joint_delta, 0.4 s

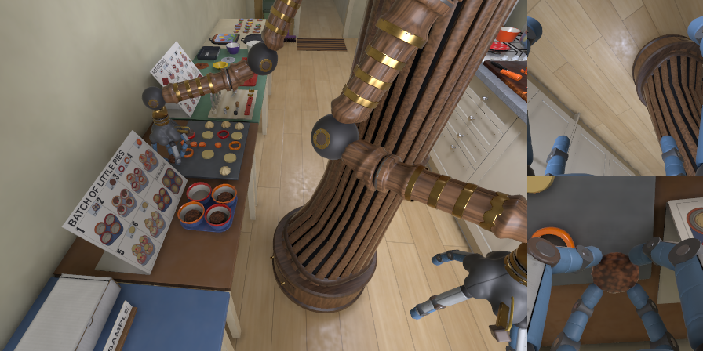R joints 12 19 -6 64 2 -82 -22, 664 -328 73, 1 0 -100, 97 25 0, 50, tips 0 -34 178, 36 0 178, 0 35 178, -35 0 178. L joints -23 26 128 120 -20 -103 53, 110 589 223, 0 0 -100, 97 -25 0, 195, tips 0 110 179, 110 0 179, 0 -110 179, -110 0 179. Torso joints 708. Base. Camera 580 623 841, -23 -66 -72, -94 34 -1

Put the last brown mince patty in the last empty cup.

R489400493661491435523485t500503499i495500498m500495498r505500498 L500500499499499500501500 B500500500
